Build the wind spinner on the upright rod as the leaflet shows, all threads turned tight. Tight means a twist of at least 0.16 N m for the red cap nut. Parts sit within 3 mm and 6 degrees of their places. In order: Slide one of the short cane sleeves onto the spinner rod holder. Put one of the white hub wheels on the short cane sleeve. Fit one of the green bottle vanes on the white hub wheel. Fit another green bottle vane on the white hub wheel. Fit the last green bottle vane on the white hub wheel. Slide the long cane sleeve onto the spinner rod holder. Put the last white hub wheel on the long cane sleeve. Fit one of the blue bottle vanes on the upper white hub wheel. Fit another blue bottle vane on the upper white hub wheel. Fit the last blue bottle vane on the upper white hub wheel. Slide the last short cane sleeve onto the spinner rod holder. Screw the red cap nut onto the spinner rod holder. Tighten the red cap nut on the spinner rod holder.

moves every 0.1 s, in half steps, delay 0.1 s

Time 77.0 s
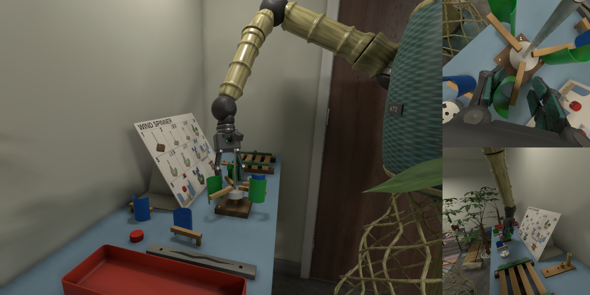C514 R505563416510595470403503477058e550414488

hold
hold
hold
R510500502
R518498503
R514498502
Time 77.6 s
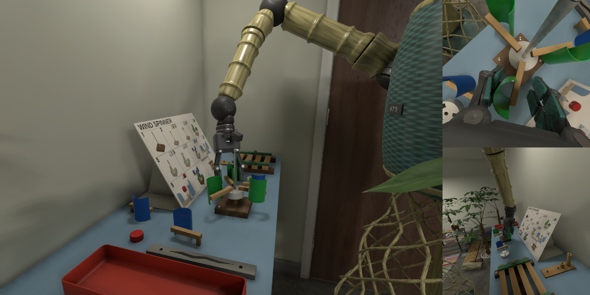C514 R506563416510595470403503477058e550414488

hold
hold
hold
hold
R498484504
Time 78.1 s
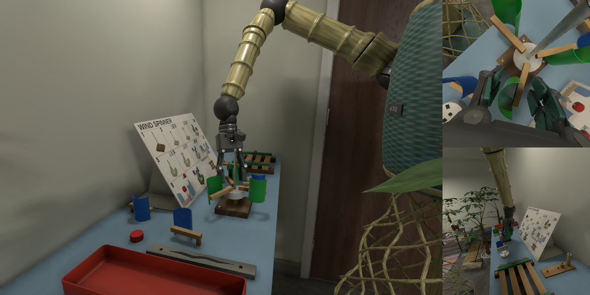C514 R507563416510595470403503477058e550413488

R496466510
R495446518e531472527
R495436528e539468535
R494458560504500502500e539478543
R495492594506500502500
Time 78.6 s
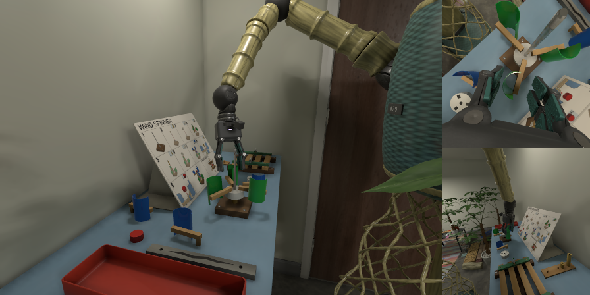C514 R506552420510595470403503477058e557407493

R494508616510500502500
R494506628516500505500e533480527
R496496628520500505500e535472519
R496488626520498505500e536470513
R494484628520500507500e536468511
